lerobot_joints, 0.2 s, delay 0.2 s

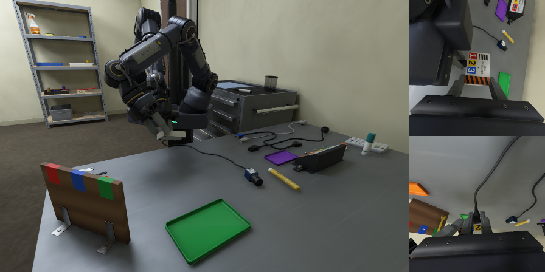R joints -60 58 -30 99 -60 -4 55, 518 149 102, 57 37 -74, -69 70 -19, 15. L joints -24 59 -5 67 -50 84 8, 571 149 135, 2 62 -79, 52 66 54, 54. Torso joints 498. Camera 1152 382 372, -92 -15 -37, -17 99 3
{"right_j1.pos": -59.6, "right_j2.pos": 58.2, "right_j3.pos": -29.7, "right_j4.pos": 98.6, "right_j5.pos": -59.8, "right_j6.pos": -3.6, "right_j7.pos": 54.7, "right_grip.pos": 13, "left_j1.pos": -24.3, "left_j2.pos": 58.9, "left_j3.pos": -4.8, "left_j4.pos": 66.8, "left_j5.pos": -49.6, "left_j6.pos": 84.4, "left_j7.pos": 8.1, "left_grip.pos": 50, "t1.pos": 497.8}

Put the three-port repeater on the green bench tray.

{"right_j1.pos": -59.5, "right_j2.pos": 57.8, "right_j3.pos": -29.9, "right_j4.pos": 99.1, "right_j5.pos": -60.5, "right_j6.pos": -4.1, "right_j7.pos": 53.7, "right_grip.pos": 0, "left_j1.pos": -24.1, "left_j2.pos": 59.0, "left_j3.pos": -4.3, "left_j4.pos": 66.6, "left_j5.pos": -48.2, "left_j6.pos": 84.8, "left_j7.pos": 8.4, "left_grip.pos": 41, "t1.pos": 497.9}
